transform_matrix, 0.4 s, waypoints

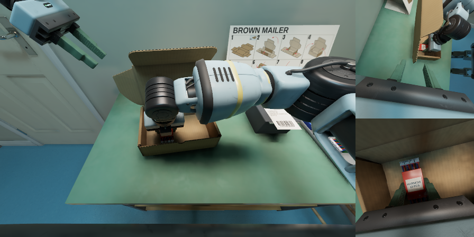R 485 43 19, 30 4 -95, 15 -99 0, 46. L 551 214 250, 0 -59 -81, -100 -2 1, 46. Base. Head 0 50. Camera 226 0 389, 65 0 -76, 0 -100 0
right matrix: 0.944 0.146 0.296 0.485 0.139 -0.989 0.043 0.043 0.299 0.001 -0.954 0.019; gripper: 0.046
left matrix: 0.021 -1.000 0.000 0.551 -0.808 -0.017 -0.589 0.214 0.589 0.012 -0.808 0.250; gripper: 0.046
base: 0.000 0.000 0.000
head: 0.001 0.868

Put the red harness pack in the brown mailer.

right matrix: 0.946 0.147 0.289 0.485 0.140 -0.989 0.043 0.043 0.292 0.000 -0.956 0.019; gripper: 0.061
left matrix: 0.020 -1.000 0.000 0.551 -0.808 -0.016 -0.589 0.214 0.589 0.012 -0.808 0.250
